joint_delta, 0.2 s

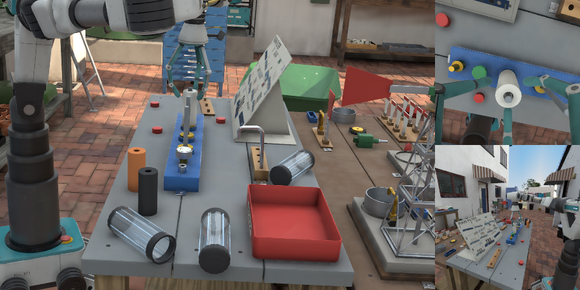R joints 117 67 -105 115 -80 93 -3, 435 -270 149, -1 -1 -100, -64 -77 2, 59, tips 0 -36 199, 31 18 199, -31 18 199. Torso joints 281. Base. Camera -129 -1680 574, 40 85 -36, 91 -40 6

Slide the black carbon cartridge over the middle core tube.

R551513528486544567482501t500501500i500500500m500500500 B500500500
